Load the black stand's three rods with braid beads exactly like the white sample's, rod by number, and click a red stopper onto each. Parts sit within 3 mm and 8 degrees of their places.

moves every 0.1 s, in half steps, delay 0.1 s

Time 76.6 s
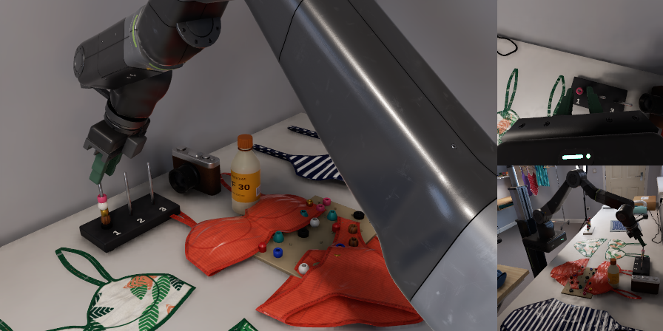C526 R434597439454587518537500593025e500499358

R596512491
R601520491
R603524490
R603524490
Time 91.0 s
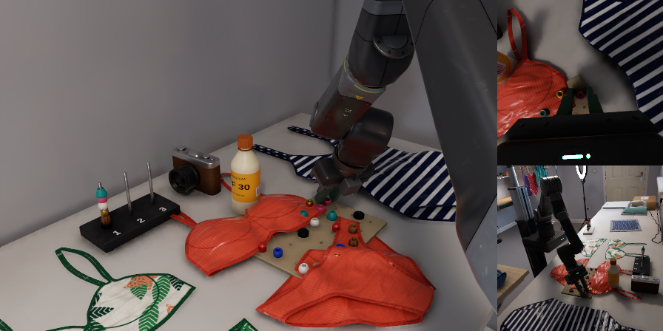C526 R540627466480587546592500539025e545503381

R499498498500500500475
hold
hold
hold
hold
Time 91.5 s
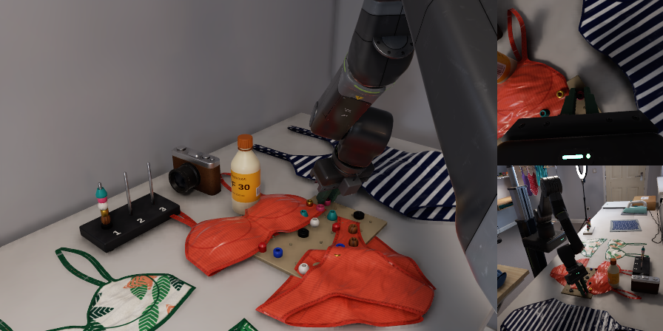C526 R540627466480587546592500539015e545503381

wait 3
R500472497
R500442497502498499500
R500414497502496499500
R499400498500492500500
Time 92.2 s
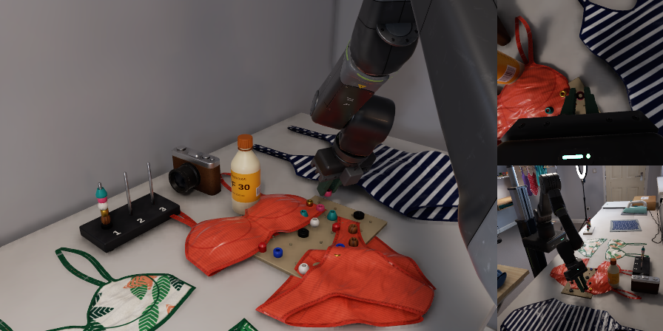C526 R540619466480587546592500540015e545499378

R499392498500490500500
R497390497500490500500
R495392497500490500500
R489396496500488500500
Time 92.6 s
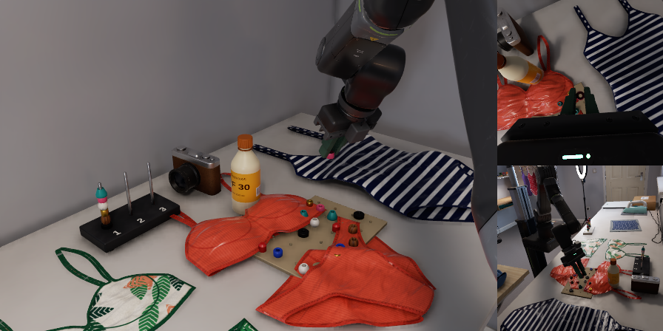C526 R540597466477587545589499546015e547487369

R465408491498488501500
R437424486500488500500
R413454483500488500500
R401478481500488500500
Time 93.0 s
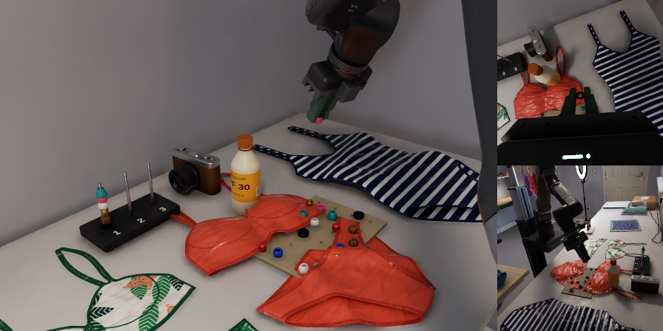C526 R533580464474587542585500553015e546479360

R395492478501488502500
R394496476501486502500
R394500476500486500500
R394500479500486500500
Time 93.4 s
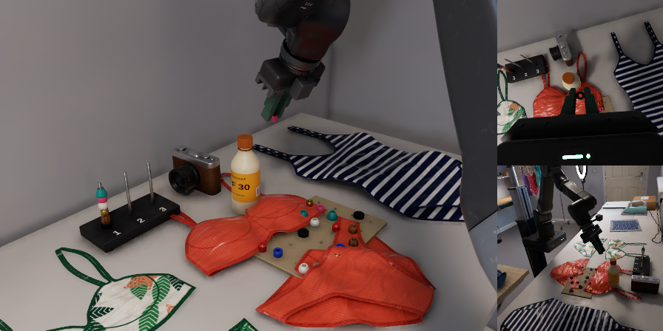C526 R508578460469587539579500562015e537479357

R394500479500488500500
R395500478500488500500
R395500478500488503500
R394500479500488503500
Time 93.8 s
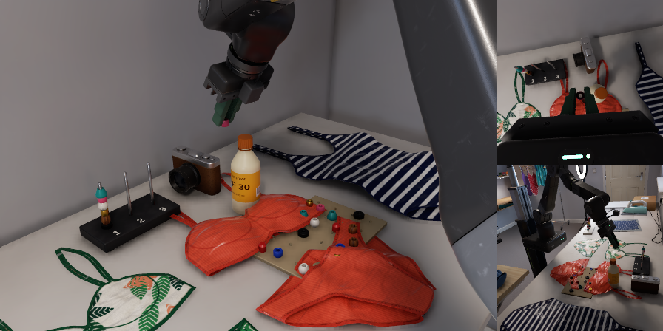C526 R485578456466587536572500569015e527481356

R394500479501488502500
R395502478500488500500
R398508478500488500500
R402520479500488500500
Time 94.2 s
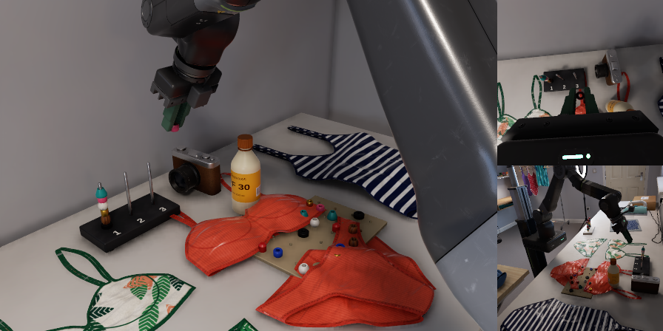C526 R465578452463587533567500574015e517485355

R416540483501490502500
R434556486501492502500
R457560490501494502500
R473552494
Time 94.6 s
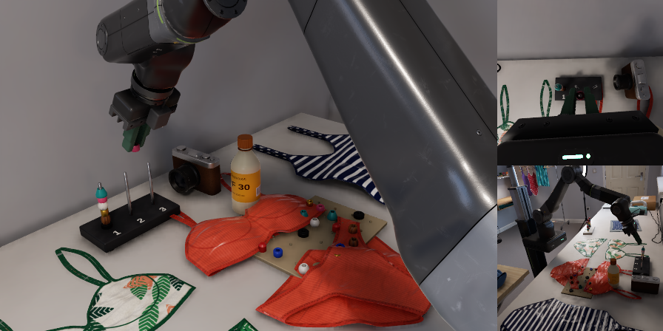C526 R445589448461587530561500579015e507493357

R488536495
R493522495
R499510498
hold
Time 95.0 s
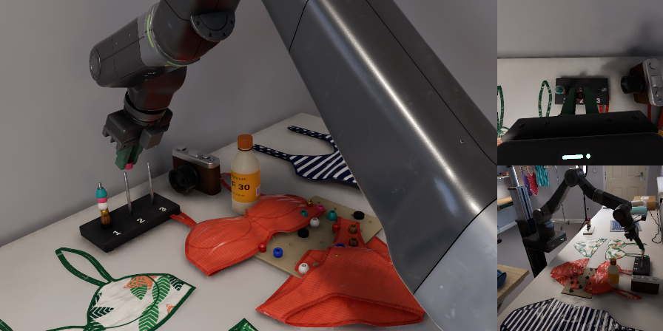C526 R442596448460586530560500580015e503497358

hold
hold
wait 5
R494502505
R484504512
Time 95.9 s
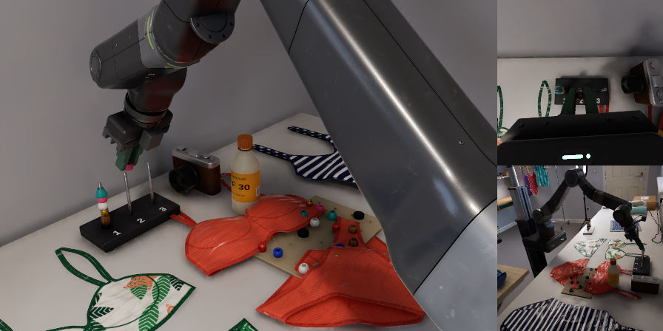C526 R442596448460586530560500580015e503498359

R485508510
R494508502
R500508500
R502510499
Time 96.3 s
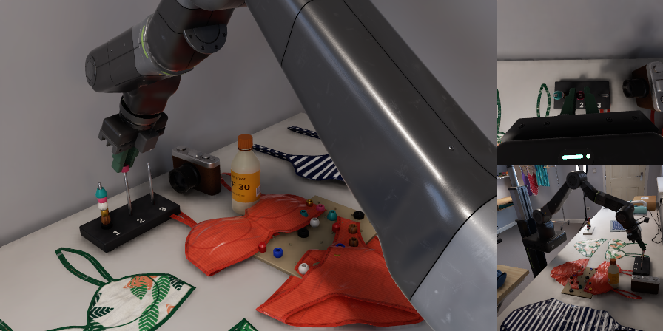C526 R440598450460587530560500580015e501501360

R502518499
R502528499
R502542499
R502556499
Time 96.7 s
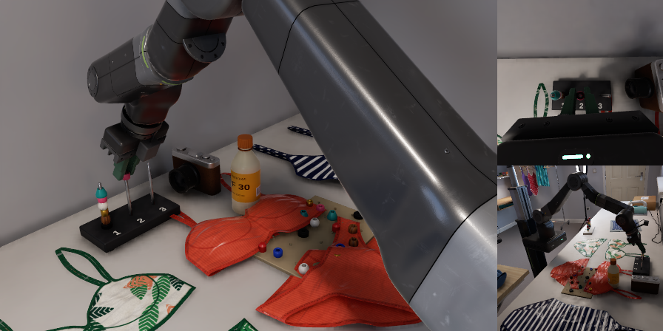C526 R440603450460586530560500580015e500503361

R502566499
R502570499
R502558499
R502540499
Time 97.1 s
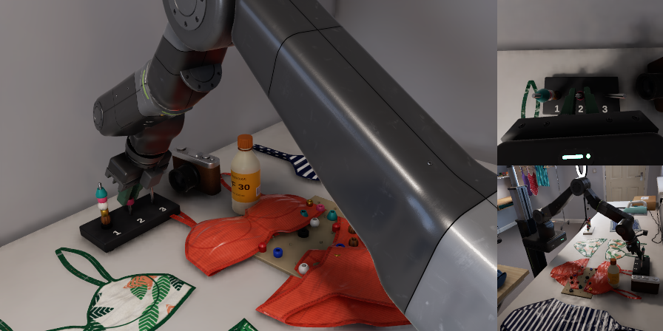C526 R440618450460587530560500580015e498511365

R502522499
R502510499500500500510
R502502499
hold
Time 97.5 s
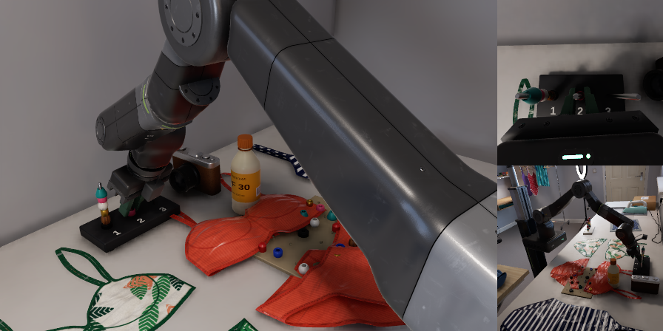C526 R440623450460587530560500580015e496514366

hold
hold
hold
R500472497
R500444497
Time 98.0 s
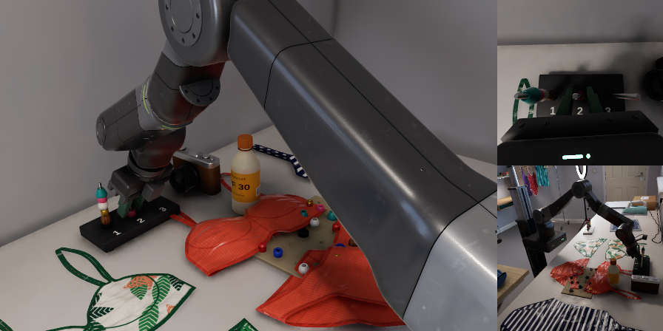C526 R440622450460587530560500580025e496514366

R500416500
R502406499
R506408498500498500500
R513424491
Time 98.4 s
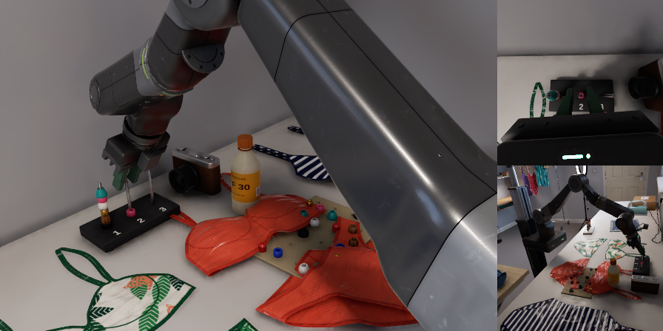C526 R440605450460586530560500580025e499506362

R538452480500496500500
R562478467500494500500
R580500461500492500500
R589514456500490500500
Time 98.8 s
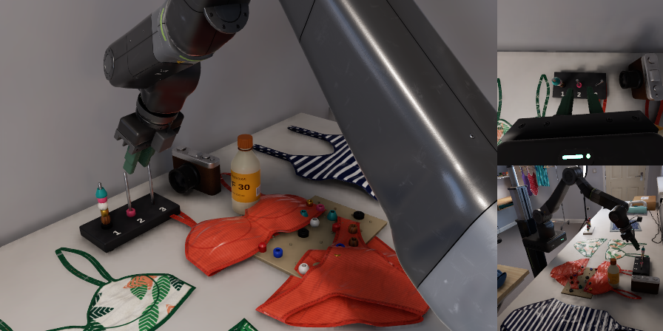C526 R449596445459586529557500582025e506495358

R592522454499488498500
R593522451499488498500
R593522451500488500500
R593520451500488500500
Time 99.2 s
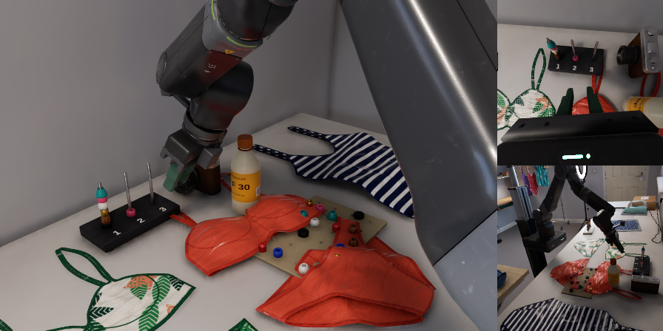C526 R466600436457587526551500586025e516486356

R592520454499486498500
R592522454499486498500
R592522454498486501500
R591520452500488500500
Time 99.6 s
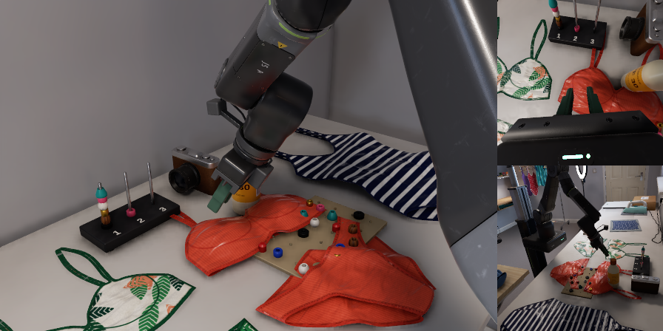C526 R489606425455587521541500591025e526481356

R591520452499488498500
R591522452499488498500
R587524456500490500500
R578526458500490500500
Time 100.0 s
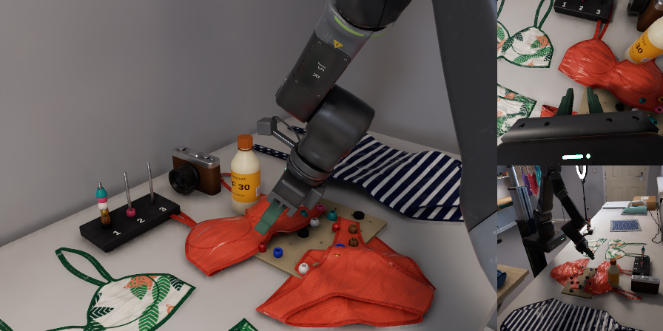C526 R508611415453586517533500594025e537479357

R563528466
R547528475499496498500
R527524485
R512520492500498500500
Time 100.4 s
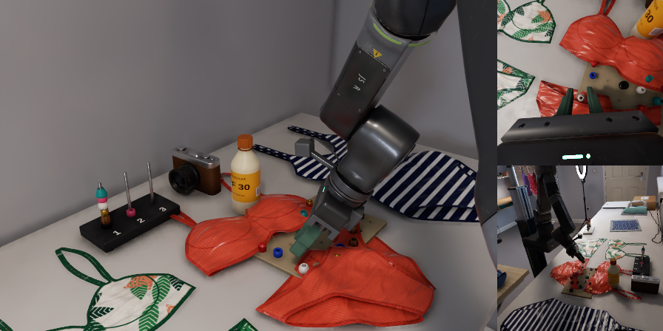C526 R520616409452586515530500596025e545480361

hold
hold
hold
hold
hold
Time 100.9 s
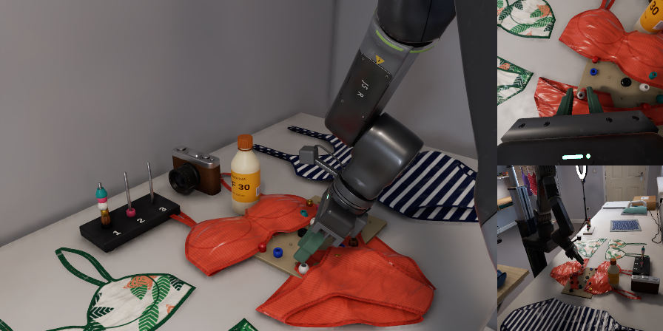C526 R521619409452587514529500596025e546482363

hold
R497500497
hold
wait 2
R502516499
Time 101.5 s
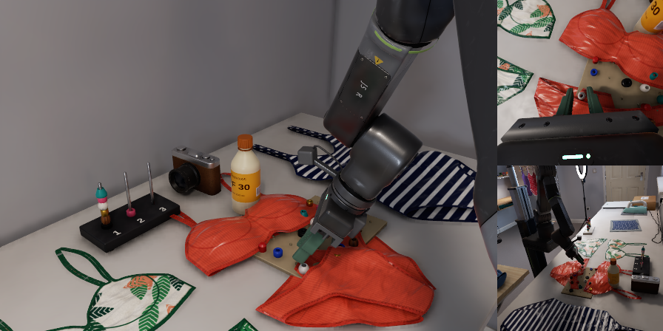C526 R521619409452587514529500596025e546482363

R504532499
R504534499
R502524499
R500516497
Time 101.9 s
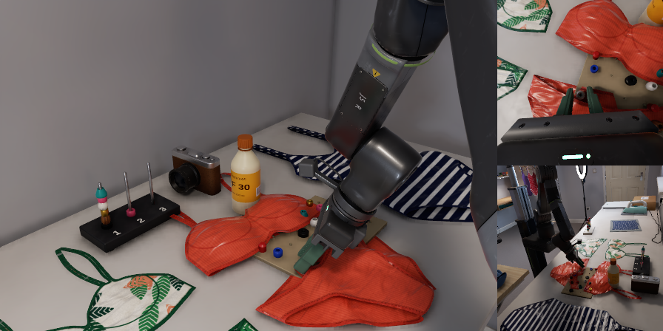C526 R522625409452587514529500596025e546485367

R500510497
hold
hold
R499498498500500500475
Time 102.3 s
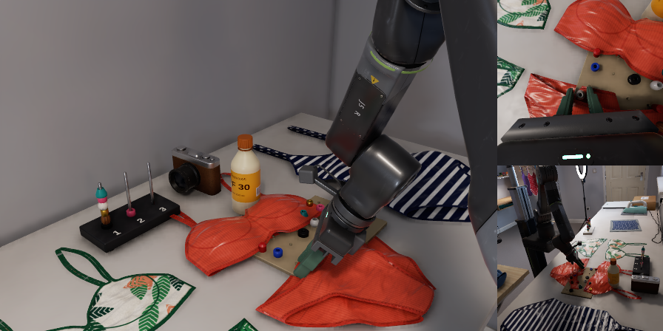C526 R522627409452586514529500596025e546487369

hold
hold
R500498497
hold
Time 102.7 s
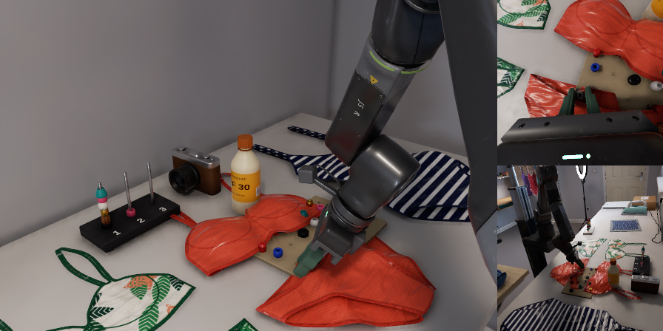C526 R522627409452587514529500596017e545487369

hold
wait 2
R499474498
R491450502
R464438513500504500500
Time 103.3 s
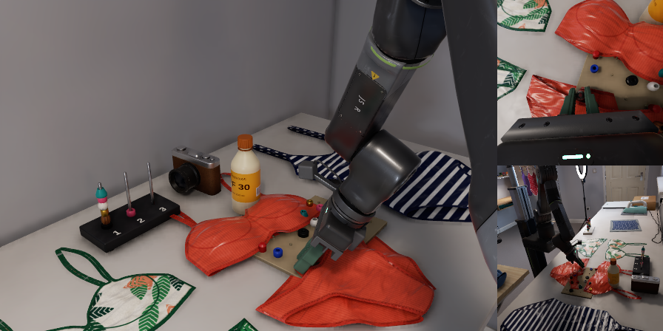C526 R521624409452586514529500596016e546486367

R434444528500506500500
R415452540502508499500
R406460545502510499500
R404466545500510500500
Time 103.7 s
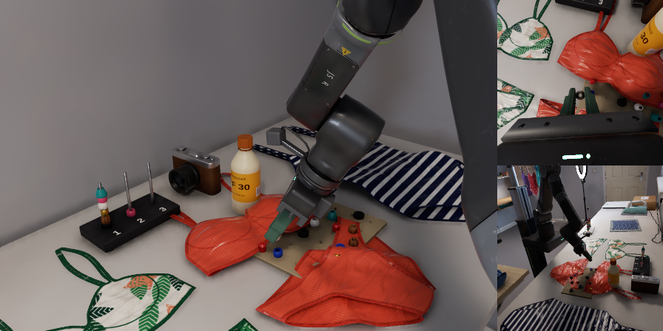C526 R507613416453587517534500594016e539480360

R404468545501510502500
R404468545501510502500
R404468545501510502500
R404468545501512502500
